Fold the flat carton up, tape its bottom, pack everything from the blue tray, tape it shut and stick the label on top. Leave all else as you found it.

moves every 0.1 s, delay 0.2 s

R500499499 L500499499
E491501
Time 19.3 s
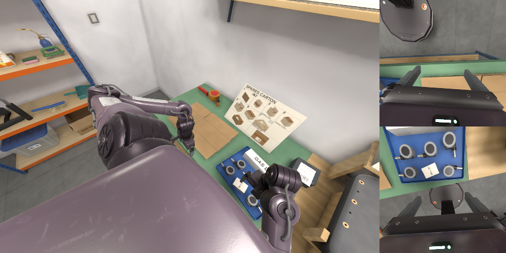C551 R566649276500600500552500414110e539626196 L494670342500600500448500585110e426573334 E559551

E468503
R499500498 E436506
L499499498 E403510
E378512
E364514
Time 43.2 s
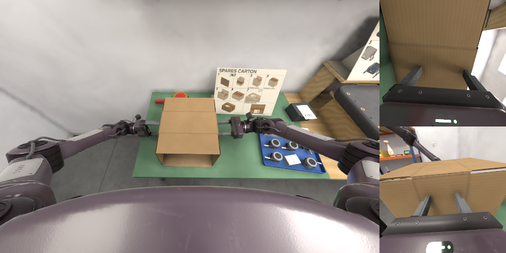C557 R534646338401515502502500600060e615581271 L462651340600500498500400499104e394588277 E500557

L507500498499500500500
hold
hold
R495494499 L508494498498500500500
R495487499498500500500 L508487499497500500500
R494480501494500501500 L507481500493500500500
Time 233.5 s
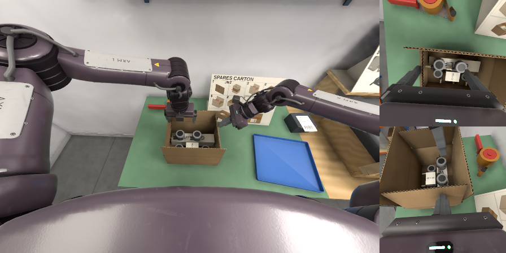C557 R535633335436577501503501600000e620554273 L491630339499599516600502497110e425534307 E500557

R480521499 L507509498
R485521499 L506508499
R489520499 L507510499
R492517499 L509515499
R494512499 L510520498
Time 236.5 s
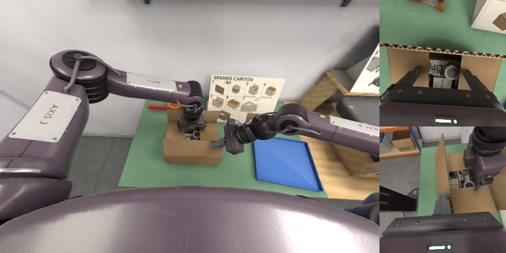C557 R524631308435576503506500600000e626555261 L502650339500599516600501497110e439547311 E500557

R500527513
R500529508
R500526503e492506514
R500519499e494504510
R500512497
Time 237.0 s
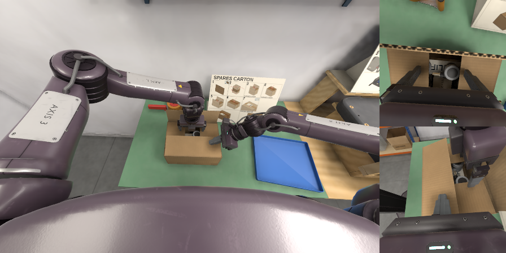C557 R525644316435576504507500600000e623560268 L502650339500599515600501497110e439547310 E500557

R500507497
hold
hold
L498488500
L497473502
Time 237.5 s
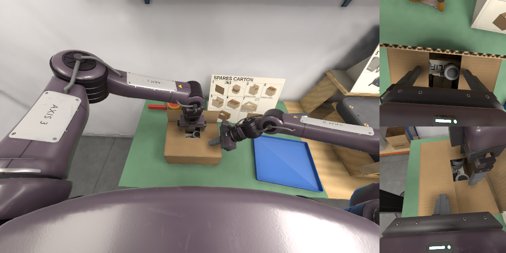C557 R525647317435576504507500600000e622560270 L503650339500599516600501497110e439547311 E500557

L495457505
L493447508
L491445516e495465493
L491451526e502462491
L494471541e514480496
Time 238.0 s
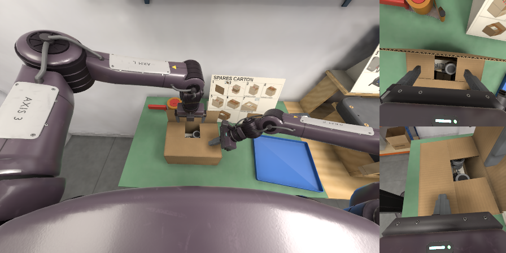C557 R525647317435576504506500600000e622560270 L500630342500599516600501497110e435538309 E500557

L498494549
L500515533
L500526508
L498518491
L497504483
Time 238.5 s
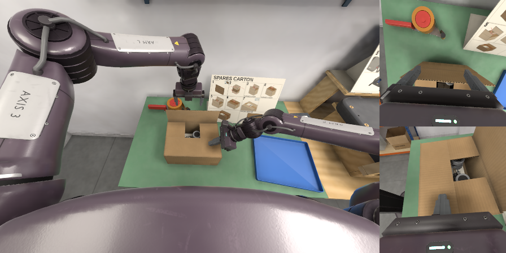C557 R525647316435576504506500600000e621560270 L499624360500599515600501497110e441530308 E500557

L498502476
L499508471
L499515470
L499520471
L498524473
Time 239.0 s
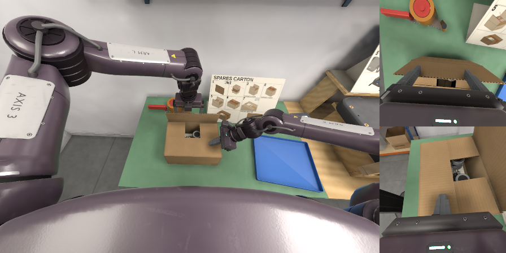C557 R525647316435576504506500600000e622560270 L499629350500599516600501497110e437533308 E500557

L498526476
L499529480
L499530484
L499527490
L499522495
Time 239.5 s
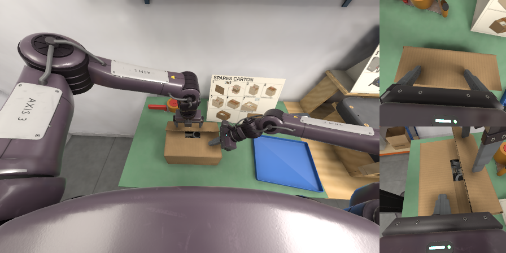C557 R525647317435576504507500600000e622560270 L498642338500599516600500497110e435539310 E500557

L499513497
hold
hold
R500500495 L498489502
R499495494 L498474508500501500500
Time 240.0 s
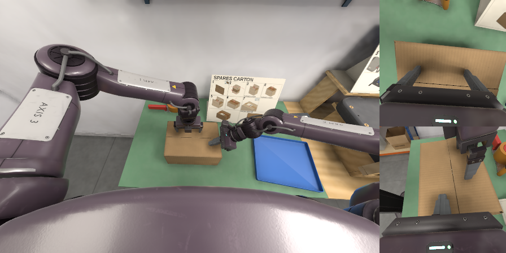C557 R525647317435576504506500600000e622560270 L498649336500599516600500497110e435544310 E500557

R499488493 L497460518
R499483491 L494452525500500500460
R498479488 L482450523499497499460
R499477485 L469455516498493497460
R501476482 L454473508496483492500
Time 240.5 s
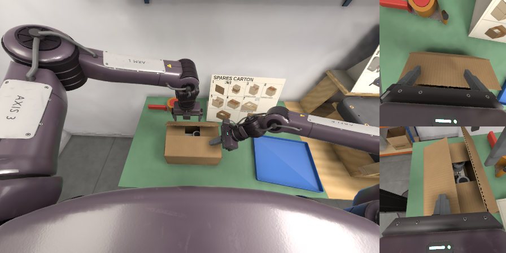C557 R525641314436576504507500600000e623559267 L496630345500599516600500497110e433535308 E500557

R505475481 L443493503493474488500
R513478484500499500500 L440502501492471486465e443514477
R521481490500498500540 L443503501492470486500e449513473
R525483497500499500540 L448503501492469487500
R525484505501501500540 L450503501492469487500
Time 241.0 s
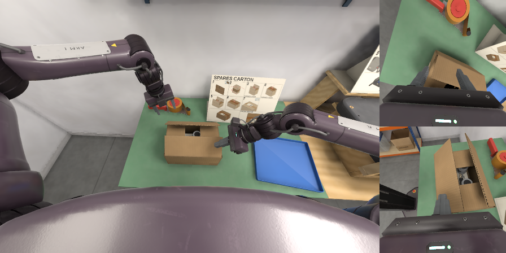C557 R530628306436577504506500600000e628554256 L469621349515599508591483539070e407534299 E500557

R518488516503503499540 L450502501492470487500
R511493526504505499540 L450501502493470486500
R507496531503507499540 L450502502493470486500
R505497532503507499540 L451502503492469487500
R504497533504507500540 L451501503492470487500
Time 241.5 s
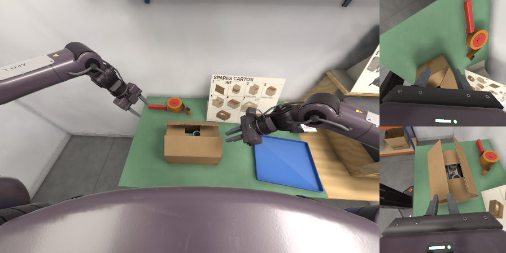C557 R540622314437577511511496599029e630552249 L441622350536593509547474585060e384543281 E500557

R505497532505507500540 L450501503492470486500e486507476
R505497528504507499540 L448501503492470486500e488505479
R504497526504506499531 L446501503493470487500
R504498523503505499500 L445502503493471488500
R503498518503504500500 L447501504494474488500
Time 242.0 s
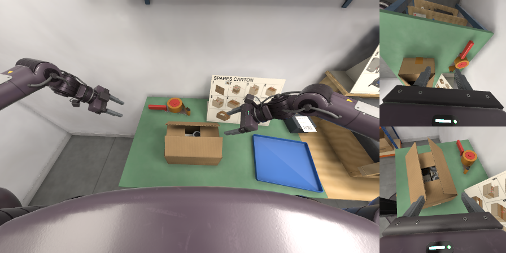C557 R542621332440577524524489596101e629552255 L413624353551583521485485598060e374548265 E500557

R502498513502503500500 L458501503495480491500
R503498510501503500500 L471500502496486494500
R503499505501502500500 L486499501498493497500
L497499499500498500500
hold
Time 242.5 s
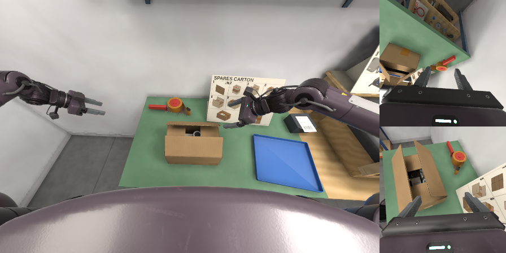C557 R544620341442576531530485594110e628553259 L389625355555577533447501585060e373551259 E500557

hold
L501499499
hold
hold
R502500498
hold
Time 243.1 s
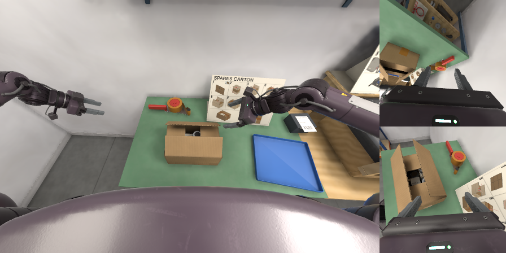C557 R544620341443576531531485594110e628553259 L389625355554577534447500585060e372551259 E500557

hold
hold
hold
B500504493
B499511481
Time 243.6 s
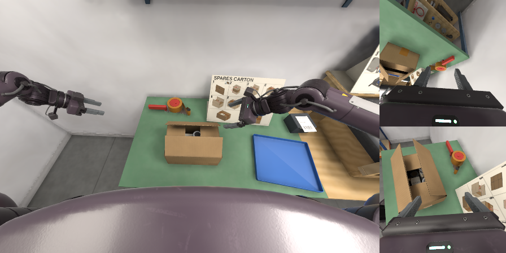C557 R544620340443576531531485594110e628553259 L389625355554577534447500585060e372551259 E500557

B498518468
B497524457
B497529447
B497534438
B497538432
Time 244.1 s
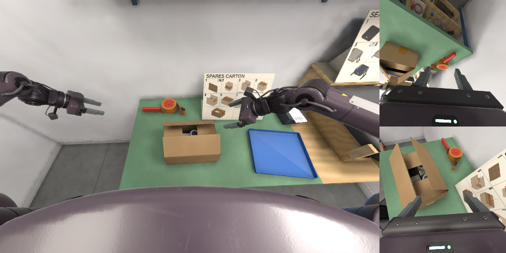C557 R544620340442576531531485594110e628553261 L389624355554577534447500585060e373551256 E500557

B497540428
B497541426
B497540427
B497538430
B497535436
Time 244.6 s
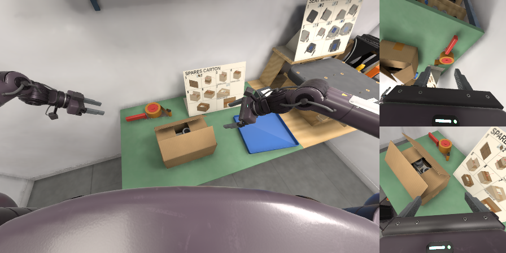C557 R544620341442576531531485594110e629553263 L389625355554577534447500585060e374551256 E500557

B497530444
B498525454
B498519466
B498512478
B499505490
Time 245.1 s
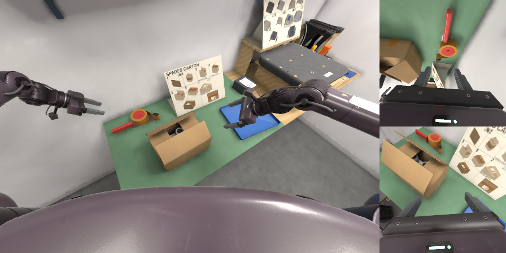C557 R545620341443576531531485594110e629553261 L389625355554577534447500585060e373551258 E500557

hold
hold
hold
hold
hold
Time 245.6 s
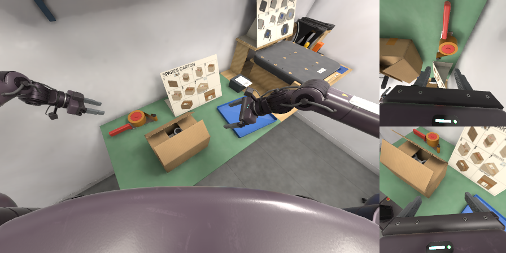C557 R544620340442576531531485594110e627553258 L389624355554577534447500585060e372551259 E500557

hold
hold
hold
L501513499
L500529499
L501544499500499500500
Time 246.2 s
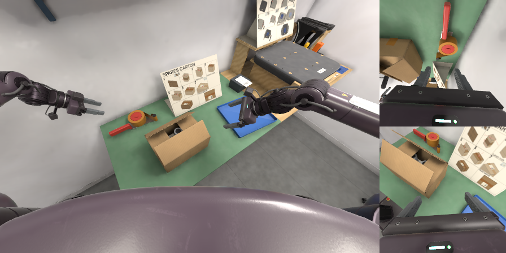C557 R544620340443576531531485594110e628553259 L389625355554577534447500585060e372551259 E500557

L502554500
L504558501501499500500
L505556502
L505544502
L504530501
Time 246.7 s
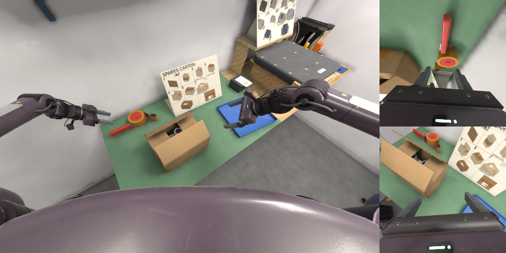C557 R544620340443576531531485594110e628553259 L390650355554577534446500584060e375560265 E500557

L502515500
hold
hold
hold
hold
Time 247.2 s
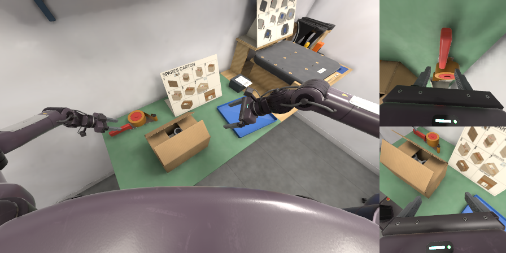C557 R544620340443576531531485594110e628553258 L391665356554576535446500584060e379567270 E500557

L501499499
L502498499
L503498499
L502498499
hold
hold
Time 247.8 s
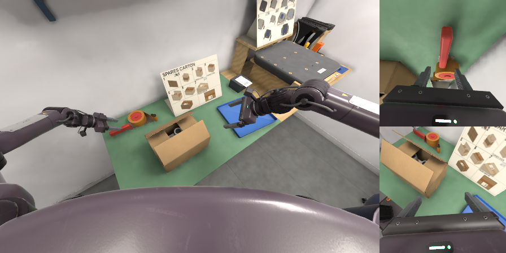C557 R544620340443576531531485594110e628553258 L392664356554577535446500584060e379567269 E500557

L506510502
L511522506
L512526507
L510524506
L509521504
L507517503
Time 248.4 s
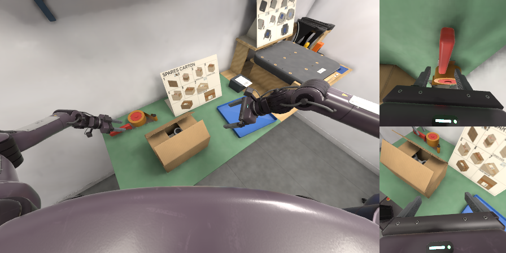C557 R544620340443576531531485594110e628553258 L395672359554576535446500584060e383572274 E500557

L504509501500500500500
L502502499
hold
L500499499500500500460
L500499499500500500460
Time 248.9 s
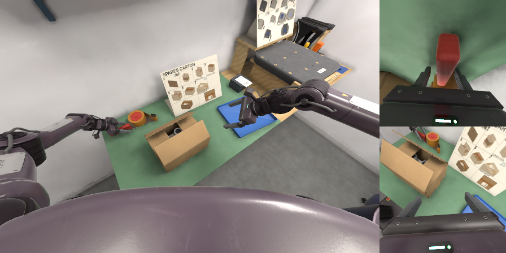C557 R544620340443576531531485594110e628553258 L398680360554576535446500584060e388578278 E500557

L501498499500500501460
hold
hold
hold
hold
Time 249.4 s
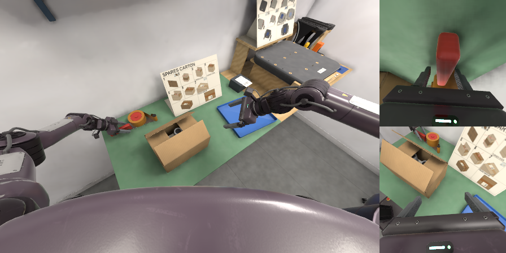C557 R544620340442576531531485594110e628553258 L398680360554577534446500584060e388578278 E500557

L500499498500500500460
L501499498500500500466
hold
L501499499
hold
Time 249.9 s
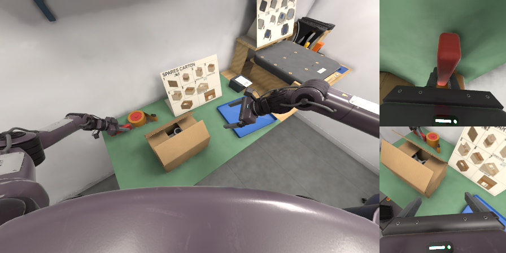C557 R544620340442576531531485594110e628553258 L398680360554577534446500584022e388578278 E500557

hold
hold
L500487499
L500473498
L498461498e483475489
L495455496e483474487
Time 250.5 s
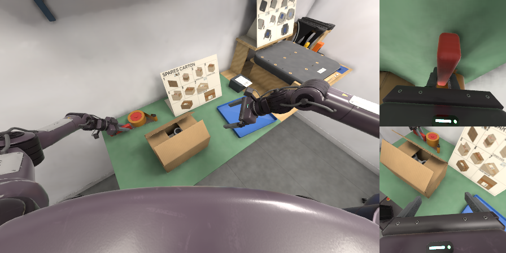C557 R544620340443576531531485594110e628553258 L398679360553578534446501584022e387576277 E500557

L490447493e483472481
L488439491502501499500e482471479
L489434492505504502500e485471475
L493433494508507506500
L501441499513513512500
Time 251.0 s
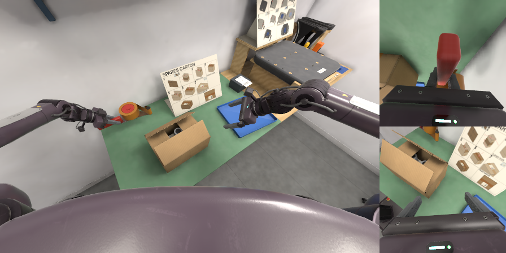C557 R544620340442576531531485594110e628553258 L394653357553578534446500584022e376561267 E500557

L509450505518519517500
L512458508520522520500
L512463509521521520500
L512466508521521519500
L512466508521521519500
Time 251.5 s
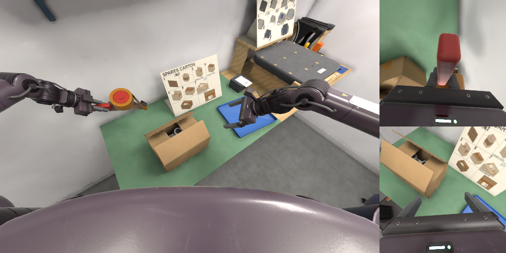C557 R544620340442576531531485594110e628553258 L394624358541582541477466591022e371551255 E500557

L512467507520521520500
L512467507520521520500
L513466508520521519500
L513466508520521519500
L513465508520521519500
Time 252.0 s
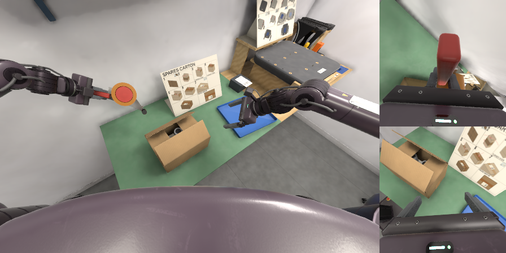C557 R544620340443576531531485594110e628553258 L400607363529577557533436570022e370549249 E500557

L514466507519521519500
L514464507519520519500
L514465506518519517500
L512471505514515513500
L509479503510511509500
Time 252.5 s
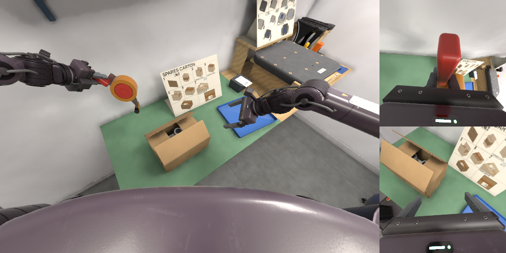C557 R544620340443576531531485594110e628553258 L407589368527564572578442523022e369549245 E500557

L506488501506506504500
L502495499
hold
hold
hold
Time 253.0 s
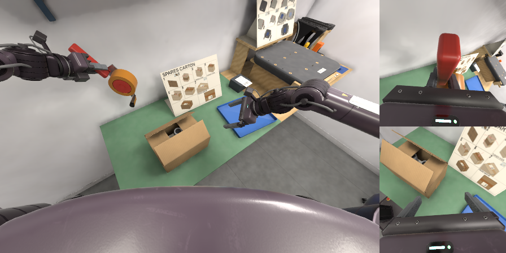C557 R544620340443576531531485594110e628553258 L411580370530557577588453500022e369549244 E500557

hold
B499497503
B497490511
B494480523
B492469534
B489459544
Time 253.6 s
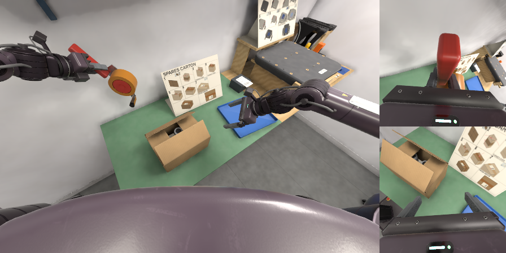C557 R545620340443576531531485594110e629553258 L411581370530557576588453500022e370549244 E500557

B487451553
B486445560
L501498499 B486441564
B485438568
B485437569
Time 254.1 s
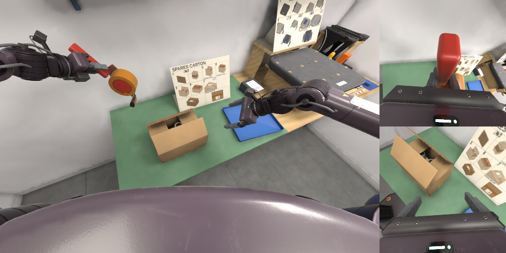C557 R545620340442576531531485594110e628553258 L412580370530557577588453500022e370549245 E500557

B485439567
B486442563
B487447558
B488453551
B490462542
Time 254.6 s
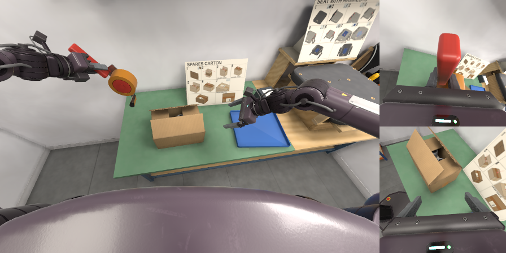C557 R544620341442576531531485594110e627553259 L411580370530557577588453500022e369549245 E500557

B493472531
B495482520
B498493509
hold
hold
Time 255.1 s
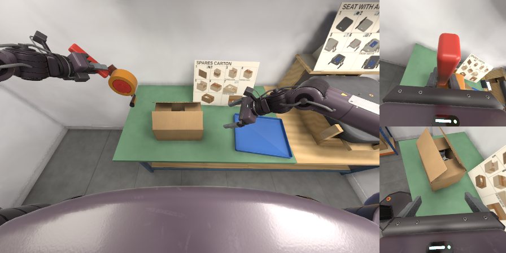C557 R544621341442576531531485594110e626553259 L411580370530557577588453500022e368549245 E500557

hold
hold
hold
hold
hold
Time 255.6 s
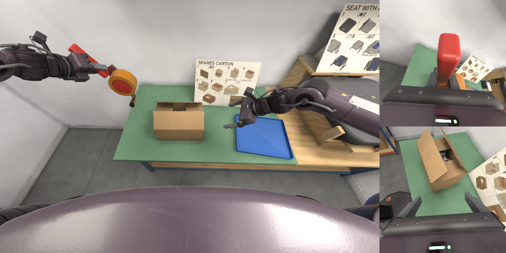C557 R544620340443576531531485594110e628553258 L411580370530557576588453500022e370549244 E500557

hold
R487499503
R473498507
R460497511
R450496514
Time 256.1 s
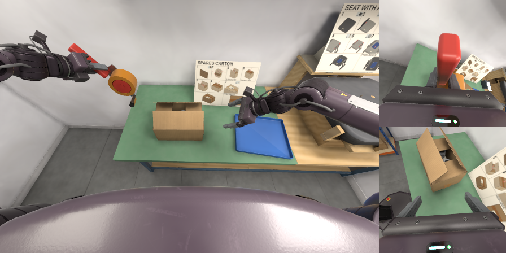C557 R542620341442576531531485594110e627553260 L411580370530557577588453500022e369549245 E500557

R444496515
R442497516e464502549
R442496516501501500500e460501546
R442495516e457500542
R442495516
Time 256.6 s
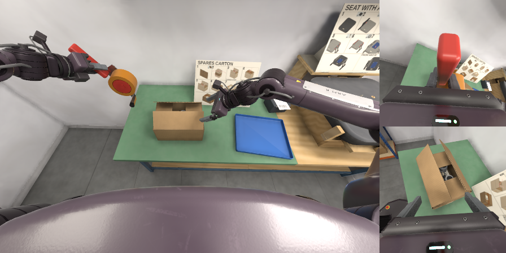C557 R514619349442576530531485594110e614556283 L411580370530557576588453500022e369549244 E500557

R442495516
R442496516
R445499515
R459511511e457504515
R475524507501501500500
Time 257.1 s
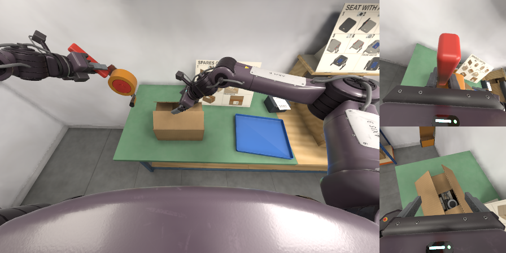C557 R481617359443576531531485594110e588556303 L411580370530557576588453500022e370549244 E500557

R490531503
R500532500
R504530499501502503500
R502526497502505506500
R502522496503510508500
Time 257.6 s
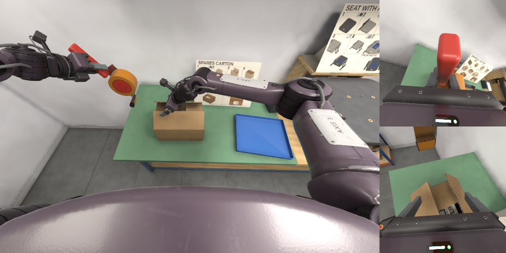C557 R468630363443576532532484594110e574562307 L412580370530557576588453500022e370549244 E500557

R502520496503513509500
R502519496501515510500e506523491
R502518496500516511500
R501515496501516511500
R502514496502516510500
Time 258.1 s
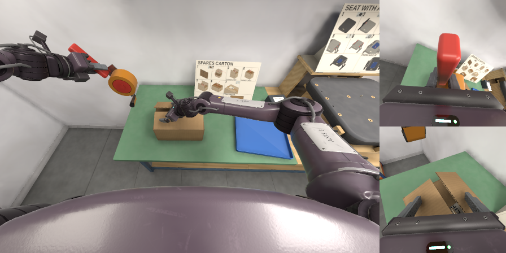C557 R467641363440565546551487585109e578575303 L411580370530557577588453500022e370549244 E500557

R502513496501512507500
R503513497501508503500
R502512498501507502500
R503512498501507501500
R504511497500504499500
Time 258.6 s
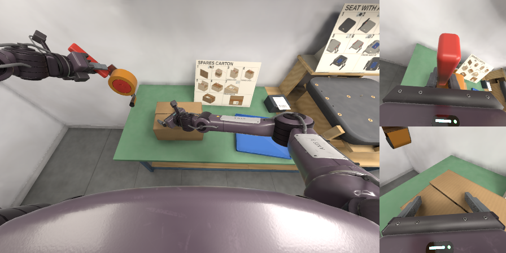C557 R467646362443553562572496569110e579585298 L411580370530557577588453500022e370549245 E500557

R504511497
hold
hold
L515498502500500500500
L531499504500500502500
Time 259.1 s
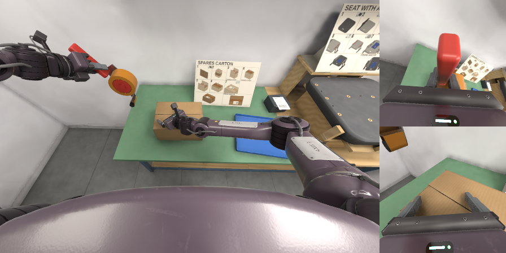C557 R467647362445550567576499565110e578588298 L411580370530557577588453500022e370549245 E500557

L547499507500500503500
L558499509500501503500
L563500510500501504500
L564500511500501504500e520489550
L564499509500501504500e526486552
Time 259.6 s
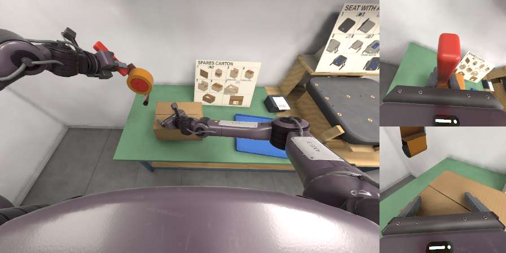C557 R467647362445550567576499564110e578588297 L433580374527558577591459500022e372547257 E500557

L564498507500500505500e532487551
L565499505500500505500e539488551
L565500503500501505500e545487548
L564500500500501506500
L564500498500500506500
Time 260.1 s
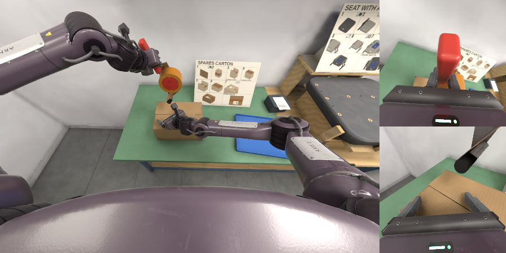C557 R467647362445550567576499564110e577588297 L469581379521561576595469499022e388540285 E500557

L565500498500500506500
L565500498500500507500
L565500497501500507500
L564501497501501506500e573492513
L563503497500501506500
